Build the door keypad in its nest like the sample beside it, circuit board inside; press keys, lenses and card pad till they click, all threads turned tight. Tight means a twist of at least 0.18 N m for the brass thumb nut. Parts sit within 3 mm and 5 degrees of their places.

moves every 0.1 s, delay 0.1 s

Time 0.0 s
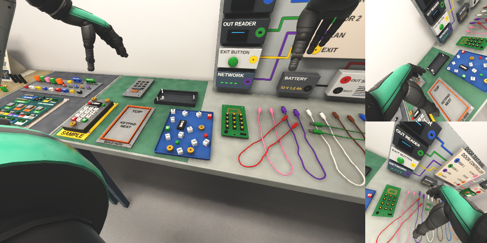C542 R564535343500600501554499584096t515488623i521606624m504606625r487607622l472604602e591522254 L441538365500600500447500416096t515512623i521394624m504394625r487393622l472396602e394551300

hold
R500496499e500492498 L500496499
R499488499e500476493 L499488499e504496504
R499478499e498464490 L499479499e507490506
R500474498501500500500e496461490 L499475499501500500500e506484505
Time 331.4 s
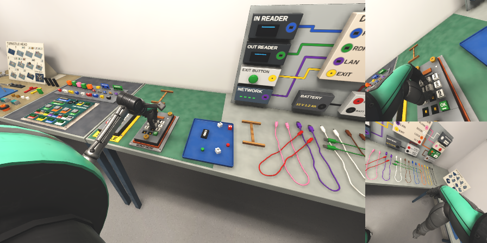C539 R619536232500600500579500561096t515488623i521606624m504606625r487607622l472604602e599540150 L461614386502600505484505401008t515470624i515438625m507455563r490457556l478459551e419595289

L500495500496500502500t500495500i500504500
Li501506500
Lt500496500i501506500
L499500500t500496500i501505500
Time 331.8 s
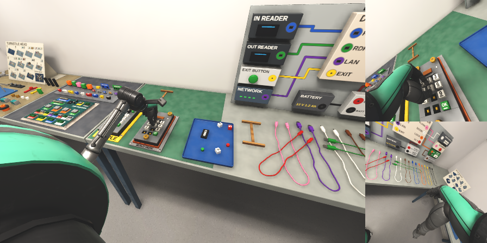C539 R619536232500600500579500561096t515488623i521606624m504606625r487607622l472604602e599540149 L461612386500600500484500401003t515466624i515440626m506456574r490460565l479461559e420594292

L500501501i500506500
L500502500t500496500i500506500
L500503500t500496500i501505499
L500505500t500496500
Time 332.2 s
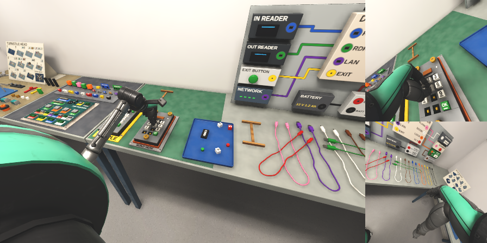C539 R619536232500600500579500561096t515488623i521606624m504606625r487607622l472604602e599540150 L461613386500600500484500401000t515462624i516446626m506456575r490460566l479461560e420594292

L500506500t500496500
L500507499t501496498i501506498m500500499l500500499
L500507499t501491496i502512496m500500497r500500498l500500497
Lt501487494i502516494r500500497
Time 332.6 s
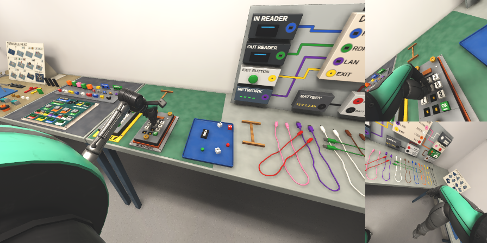C539 R619536232500600500579500561096t515488623i521606624m504606625r487607622l472604602e599540150 L461614387500600501484501401000t515459625i517447625m506456575r490460566l479461560e420594292

Lt501487495m501500497l501500497
Li503515494m501500497r500500497l501499498
Ll500500498
L499504498t501493497i501507497m500500499r500500499l501500500
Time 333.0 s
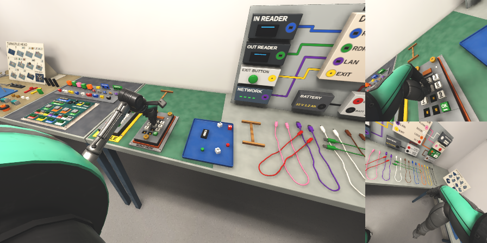C539 R619536232500600500579500561096t515488623i521606624m504606625r487607622l472604602e599540150 L461614387500600501484501401000t515460624i517449625m507456571r490460562l479460556e420594292

L500500498t500505500i498494500m500500503r500500502l500500502
L501497499t500514501i497485500m499500505r500501503l500500502
L501492500t500514501i498484500r500500502
L506483497500498500500i498488500r500500502l500500502
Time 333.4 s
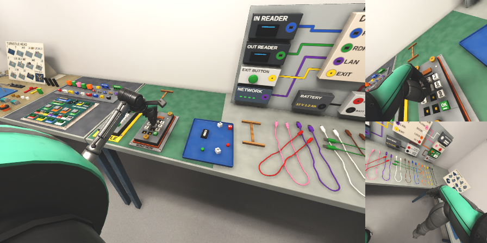C539 R619536232500600500579500561096t515488623i521606624m504606625r487607622l472604602e599540150 L461613386500600500484500401000t515464624i517445625m506456572r491460563l479460557e420594292

L514477492500497500500
L532485483500494500500r499500502
L548497476501491500500l500501501
L556504472501489500500
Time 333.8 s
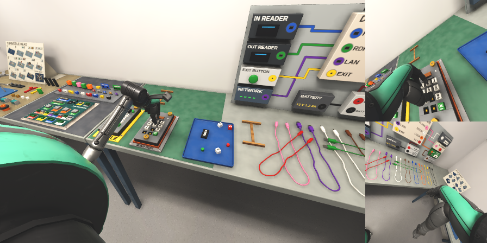C539 R619536232500600500579500561096t515488623i521606624m504606625r487607622l472604602e599540150 L468606382500600500489500401014t515474624i515433625m506456574r490460565l479460559e423594294

L556504472501489500500
L556504472501489500500
L556504472501489500500r500499500
L556504472501489500500
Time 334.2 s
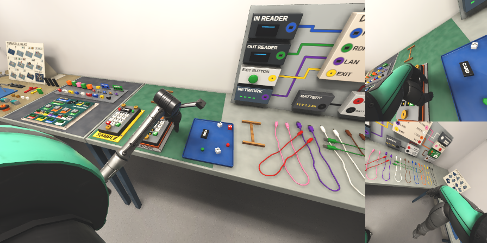C539 R619536232500600500579500561096t515488623i521606624m504606625r487607622l472604602e599540150 L489608372500600502504502400015t515474624i515433625m506456574r490460566l479461560e436599295

L556504472501489500500
L556505472501489500500e547501501
L554505473501489500500e546498499
L545507478501491500500e540498496
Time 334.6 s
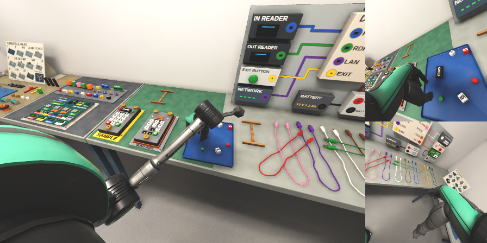C539 R619536232500600500579500561096t515488623i521606624m504606625r487607622l472604602e599540150 L516610359499600504522505403015t515474624i515433625m506456574r490460566l479461560e455601295

L534508483500493500500e530498494
L519510490
L507510496500499499500
L501508499
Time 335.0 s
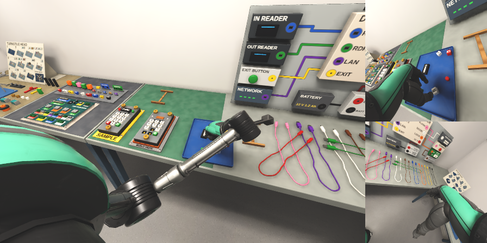C539 R619536232500600500579500561096t515488623i521606624m504606625r487607622l472604602e599540150 L531613352498600505532506406015t515474624i515433625m506456574r490460566l479461560e468600294

L500504500
L500502500
hold
hold
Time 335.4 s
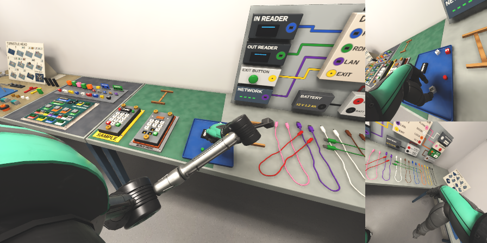C539 R619536232500600500579500561096t515488623i521606624m504606625r487607622l472604602e599540149 L532616351499600505532506406015t515474624i515433625m506456574r490460566l479461560e468601292

hold
L499506500
L499511499
L500513499
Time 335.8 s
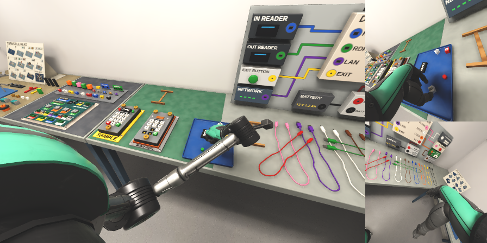C539 R619536232500600500579500561096t515488623i521606624m504606625r487607622l472604602e599540149 L531618351499600505532505406015t515474624i515433625m506456574r490460566l479461560e467601292

L500512500t500497500i500501500
L500508500t500491500i500507500
Lt500495500i500505501
Lt500494499i500505499m500500499r500500499l500500499
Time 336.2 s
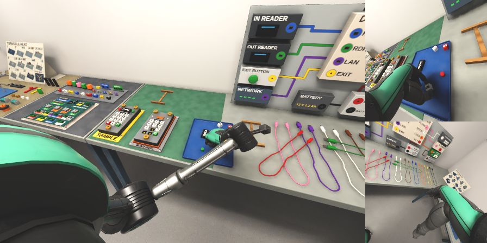C539 R619536232500600500579500561096t515488623i521606624m504606625r487607622l472604602e599540149 L531622351499600505532506406008t515469625i515436625m506456574r490460566l479461560e466602291

Lt501490497i502509497m500500497r500500497l501500497
Lt501486495i502513495
L500497500m500500497r500500497l501499497
L500486500t501487496m500500497r500500497l501499497
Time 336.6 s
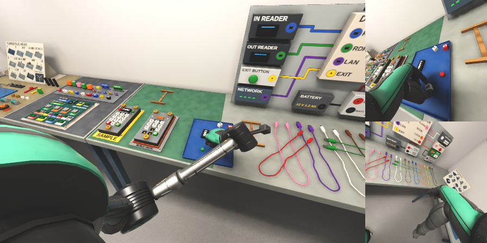C539 R619536232500600500579500561096t515488623i521606624m504606625r487607622l472604602e599540149 L531622351499600505532506406005t515467624i516439625m506456572r490460563l479461557e466602291

L498473501500502500500i502512496m500500497
L488465504500510499500m500500497r500500497l500500498
L476465509500520498500m500500497r500499497l500500498
L464477514500530497500e448500509
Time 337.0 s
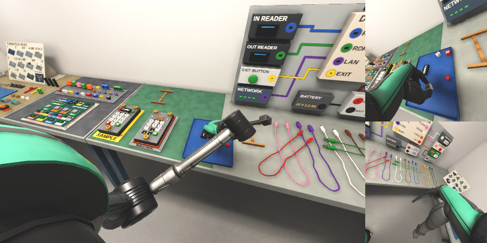C539 R619536232500600500579500561096t515488623i521606624m504606625r487607622l472604602e599540150 L528610352500600505523505403005t515467624i516439625m506456568r490460560l479460554e465601293

L457492517500536497500m500500497r500499497l500499498
L455499517500538496500
L455500517500538495500m500500497r500499498
L456499517500539495500
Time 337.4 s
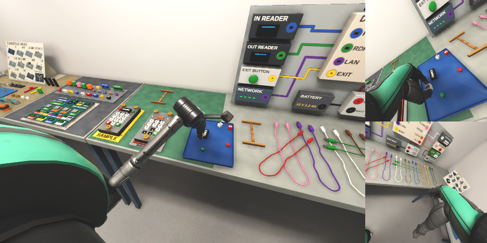C539 R619536232500600500579500561096t515488623i521606624m504606625r487607622l472604602e599540149 L511606359508600503472505404005t515467624i516439625m506456565r490459557l478459552e441600294

L456499518500539496500m500499498r500499499l500499499
L455500519500538496500e463480501
L454501520499538495500e476482506
L455500520499538495500e486482514
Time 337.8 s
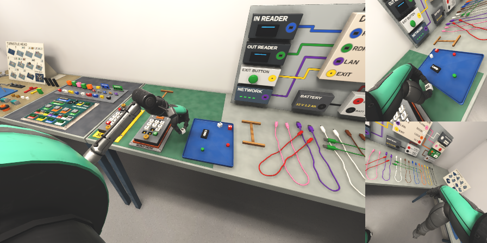C539 R619536232500600500579500561096t515488623i521606624m504606625r487607622l472604602e599540150 L492606367513599497425508434005t515467624i516439625m506455563r490458556l478458551e419593293

L456499520500538495500e495480523
L456499520500539495500
L457499520500539496500
L459499519501536496500
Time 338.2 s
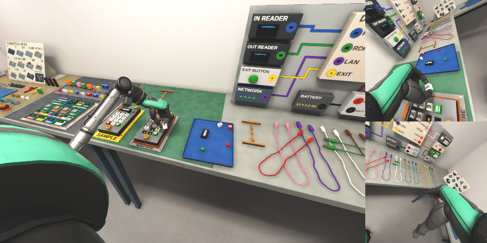C539 R619536232500600500579500561096t515488623i521606624m504606625r487607622l472604602e599540150 L473606375516598487402514484005t515467624i516439625m506455563r490458556l478458551e416584302

L463501516501532497500
L473503511500523498500
L484506506500514499500
L493510503500507500500
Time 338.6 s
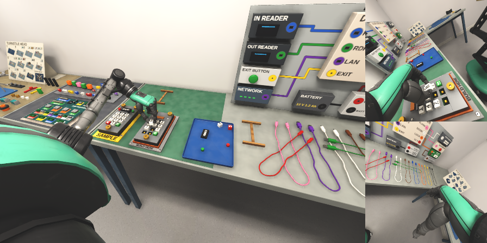C539 R619536232500600500579500561096t515488623i521606624m504606625r487607622l472604602e599540149 L460606380515597481405520524005t515467624i516439625m506455563r490458556l478458551e422573316

L497511501
L499511500
L500510500
L500507500
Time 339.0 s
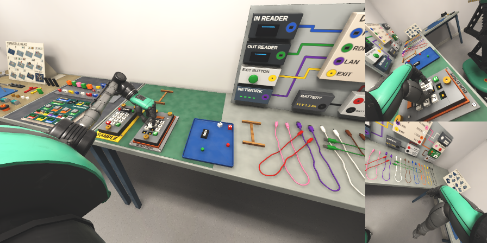C539 R619536232500600500579500561096t515488623i521606624m504606625r487607622l472604602e599540150 L459611380514597481406520528005t515467624i516439625m506455563r490458556l478458551e425571318

L500504500
hold
hold
Lt502487496r499499500
hold
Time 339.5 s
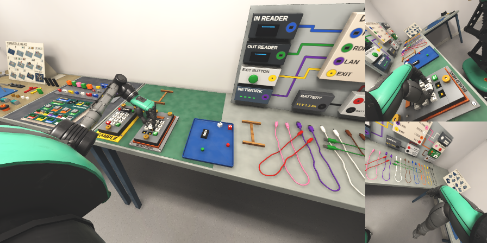C539 R619536232500600500579500561096t515488623i521606624m504606625r487607622l472604602e599540150 L459612380514597481406519528005t515467624i516439625m506455563r490458556l478458551e425572318

hold
L502503500500499501500
L504505499500497501500
L503505499
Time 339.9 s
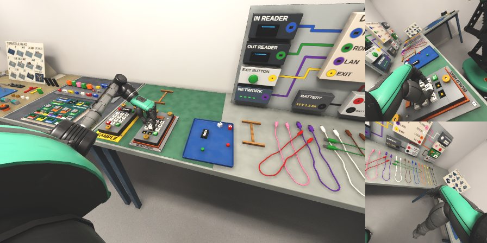C539 R619536232500600500579500561096t515488623i521606624m504606625r487607622l472604602e599540150 L459613380514597481406519527005t516467624i516439625m506455563r490457556l478458551e425572318

L501504500
L499503502
L498503503
L498503502501500501500
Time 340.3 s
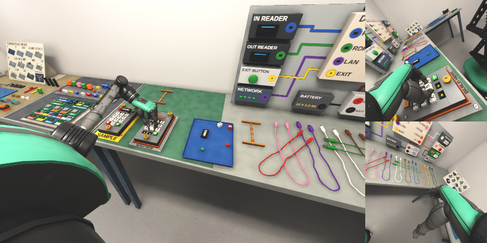C539 R619536232500600500579500561096t515488623i521606624m504606625r487607622l472604602e599540150 L460614381514597481405518525004t516466624i516438625m506455563r490457556l478458551e425573318

L499503501503500502500t500491497
L500504498507500503500
L501504496509500504500t499494498i501511497
L501503495509500505500t499498499i500504499
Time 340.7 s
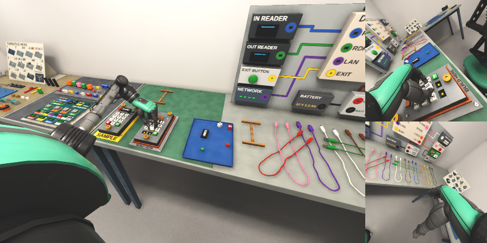C539 R619536232500600500579500561096t515488623i521606624m504606625r487607622l472604602e599540150 L460614381511598486405515526004t518464623i516437625m506455563r490457556l478458551e423574316

L501503496507500504500t501500500i500499500
L501503497t501500500i501497501
Lt501501500i500496501
L500501499i500495501
